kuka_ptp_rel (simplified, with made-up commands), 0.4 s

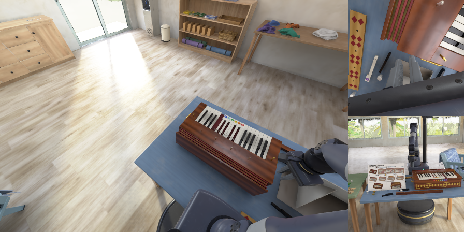R joints 13 19 109 1 52 37, 389 -77 210, 0 1 -100, 78 63 0, 15. Torso joints 495. Base. Camera 1 200 775, 50 38 -78, 61 -79 0

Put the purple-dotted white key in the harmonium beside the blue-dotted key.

PTP_REL {A1 17.99, A2 0.01, A3 1.05, A4 -0.01, A5 -1.09, A6 -4.06}
